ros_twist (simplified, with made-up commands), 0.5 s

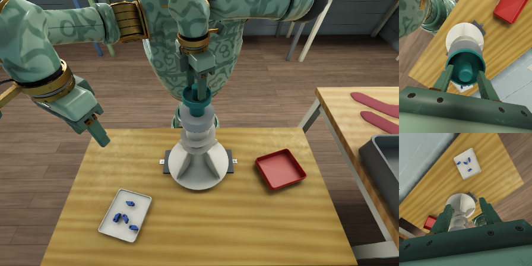R 452 -377 481, -1 0 -100, -76 -65 1, 58. L 359 -113 442, 1 1 -100, 99 15 1, 52. Base. Camera 743 -247 794, -55 20 -81, 36 93 -1

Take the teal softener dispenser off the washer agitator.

right_twist: {linear: {x: 0.000, y: 0.001, z: 0.001}, angular: {x: 0.00, y: 0.00, z: 0.00}}
right_gripper: {position: 0.058}
left_twist: {linear: {x: 0.000, y: 0.001, z: -0.007}, angular: {x: 0.00, y: 0.00, z: 0.00}}
left_gripper: {position: 0.012}
cmd_vel: {linear: {x: 0.000, y: 0.000}, angular: {z: 0.000}}
